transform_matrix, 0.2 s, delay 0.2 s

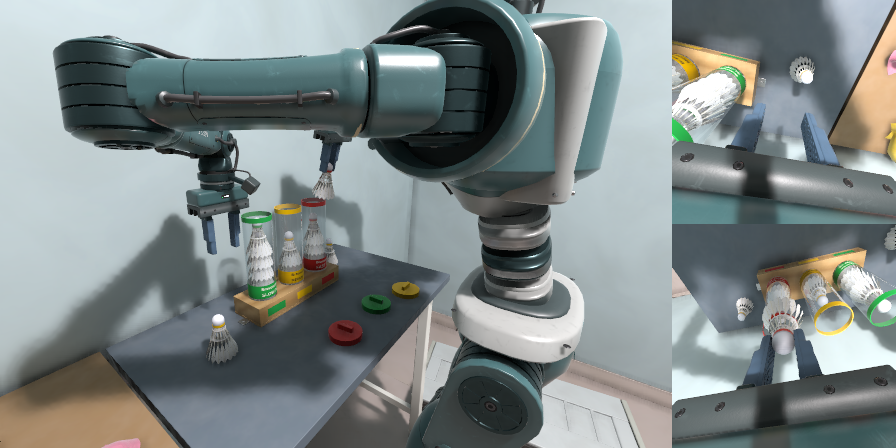R 457 -83 371, 25 1 -97, -4 100 0, 24. L 482 234 235, 1 1 -100, -1 100 1, 44. Base. Camera -77 565 461, 59 -76 -29, -79 -61 0
right matrix: -0.966 -0.040 0.254 0.457 -0.039 0.999 0.009 -0.083 -0.254 -0.001 -0.967 0.371; gripper: 0.024
left matrix: -1.000 -0.013 0.014 0.482 -0.013 1.000 0.006 0.234 -0.014 0.005 -1.000 0.235; gripper: 0.044
base: 0.000 0.000 0.000

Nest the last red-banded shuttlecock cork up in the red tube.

right matrix: -0.956 -0.040 0.291 0.505 -0.038 0.999 0.013 -0.096 -0.292 0.001 -0.957 0.376; gripper: 0.020
left matrix: -1.000 -0.013 0.013 0.471 -0.013 1.000 0.008 0.266 -0.013 0.007 -1.000 0.151
